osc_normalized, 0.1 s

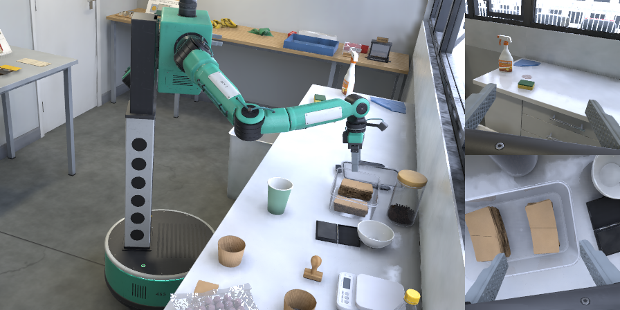R 656 -576 195, 19 -11 -98, -42 -91 2, 88. L 255 552 328, 100 -5 -7, -6 -100 -8, 110. Base. Camera -22 -2029 920, 14 89 -44, 99 -11 10

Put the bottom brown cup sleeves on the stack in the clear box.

[-0.034, 0.017, 0.052, -0.050, -0.093, 0.001, -0.73, 0.000, 0.000, 0.000, 0.000, 0.000, 0.000, -1.00, 0.000, 0.000, 0.000]
